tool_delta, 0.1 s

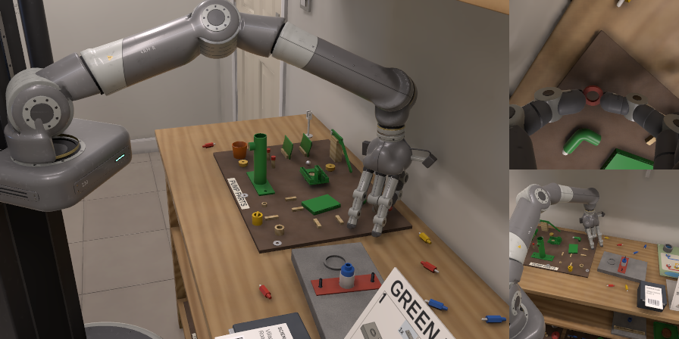R 305 645 1063, 5 100 -4, -63 0 -78, 15, tips 0 -21 158, 30 108 170, 0 17 160, -30 108 170. Camera 675, 0 46 89, 100 0 0

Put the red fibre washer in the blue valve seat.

R501501499499500500486t500504498i500496502m500495498r500496503
